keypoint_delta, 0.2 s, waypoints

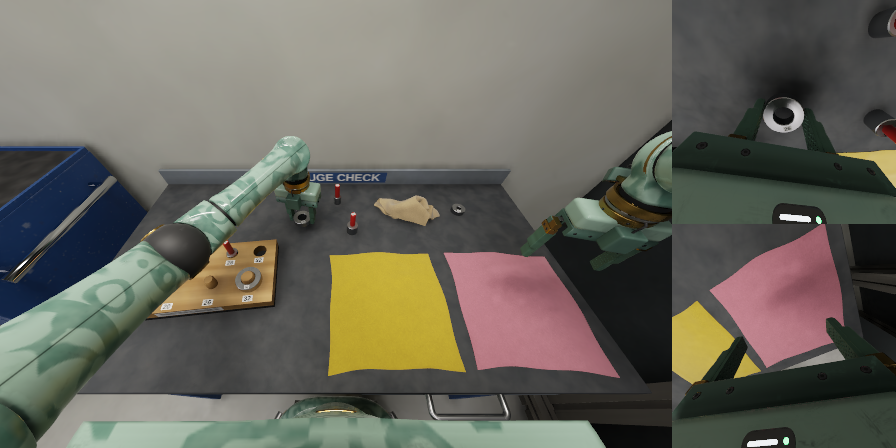R 431 366 227, 1 100 -1, 97 -1 -25, 110. L -99 491 438, 0 100 0, 98 0 -22, 52. Base. Head 0 50. Camera 1345, 0 77 64, 100 0 0

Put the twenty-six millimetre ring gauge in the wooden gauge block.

R500500500 L497464496490499501510499497 B500500500 E500500
